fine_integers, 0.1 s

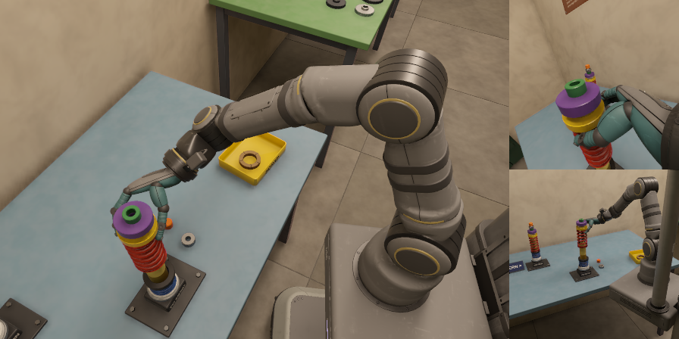R 523 31 296, 0 83 -56, 100 -1 -1, 52, tips 13 5 105, 19 70 105, 4 70 105. Base. Camera 320 298 852, 4 -60 -80, -99 -11 4
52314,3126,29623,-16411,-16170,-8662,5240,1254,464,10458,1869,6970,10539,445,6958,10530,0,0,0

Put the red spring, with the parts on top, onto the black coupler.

52271,3081,29379,-16403,-16163,-8667,3776,1807,5056,9065,1769,4589,10044,443,4539,9731,-3,3,-2
